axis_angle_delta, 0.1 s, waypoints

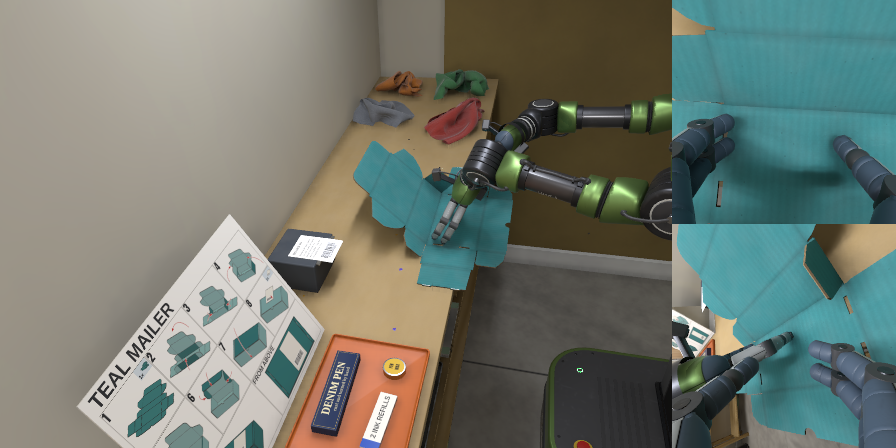R 484 -75 947, 59 53 -61, -12 -69 -72, 45, tips 0 -32 146, 12 30 146, -12 31 146. L 540 39 881, 40 2 -91, -4 -100 -4, 89, tips 0 54 145, 12 -52 147, -12 -52 146. Base. Camera 388 1133 1674, 30 -76 -58, -95 -30 -10

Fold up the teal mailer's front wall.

right position: -3.7 -1.2 -0.5; rotation: 0.22 0.59 -0.78 16.2; gripper: 4.5; thumb: 0.0 -0.1 0.0; index: 0.0 0.0 0.0; middle: 0.0 0.0 0.0
left position: -0.1 0.1 -1.2; rotation: 0.06 1.00 -0.07 6.8; gripper: 9.2; thumb: 0.0 0.4 0.0; index: 0.0 0.0 0.0; middle: 0.0 0.0 0.0
base: 0.0 0.0 0.0
